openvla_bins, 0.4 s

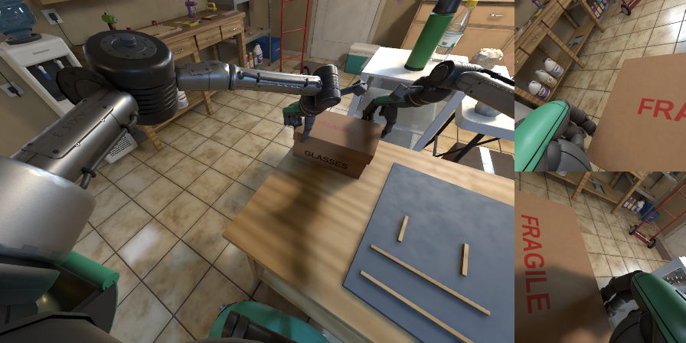R 371 -141 592, 5 65 76, -27 -72 64, 47, tips 11 9 124, 22 80 125, 6 61 126, -10 43 56, -22 42 51. L 136 -123 594, 5 65 76, 27 72 -64, 26, tips 13 -20 124, 14 -76 125, 6 -45 63, -10 -43 56, -22 -42 51. Base. Head 20 40. Camera 473, -6 -65 -75

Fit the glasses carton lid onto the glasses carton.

128 128 128 128 128 128 219 131 116 128 129 141 128 128 150 128 128 126 132 128 127 132 128 128 128 128 128 128 137 129 142 128 129 113 127 128 128 133 128 129 133 128 129 131 128 128 128 128 128
